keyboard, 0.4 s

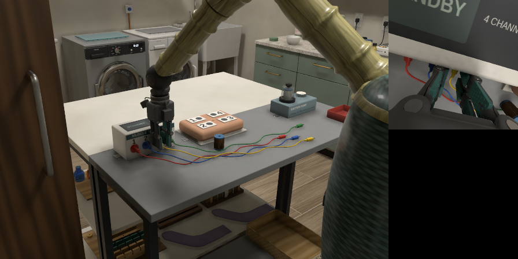R -111 562 1188, 1 100 0, 81 -1 59, 24. Base. Camera 1478, 0 40 92, 100 0 0

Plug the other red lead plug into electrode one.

> d11 r15 s2 x1
